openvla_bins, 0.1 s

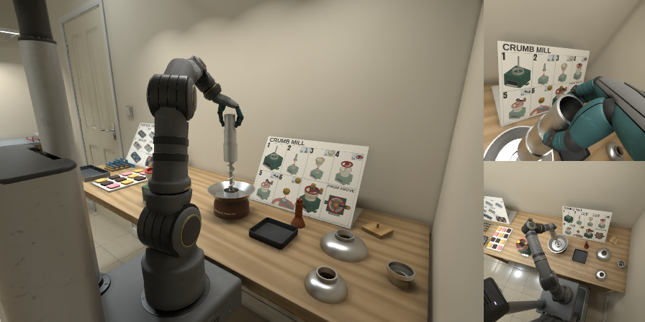R -42 -134 865, 1 86 52, 100 1 -4, 33, tips 13 15 104, 20 60 105, 5 61 105. Base. Camera 1301, -1 -97 -26

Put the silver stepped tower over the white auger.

129 140 131 128 128 128 56 128 128 128 128 128 128 128 128 128 128 128 128
